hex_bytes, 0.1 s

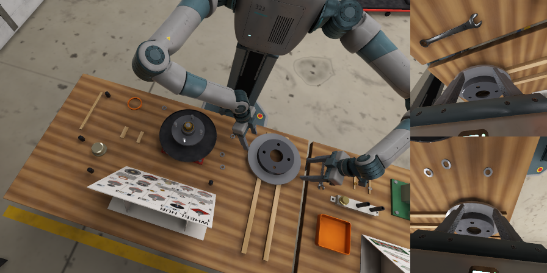R 265 967 404, 37 90 -20, 48 0 88, 79. L 506 967 270, -37 91 20, -48 0 -88, 80. Base. Camera 1044, 6 92 39, 100 -6 0

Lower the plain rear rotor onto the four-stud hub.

83F7F488B80080080061383B7FF87F80080080060A800800800
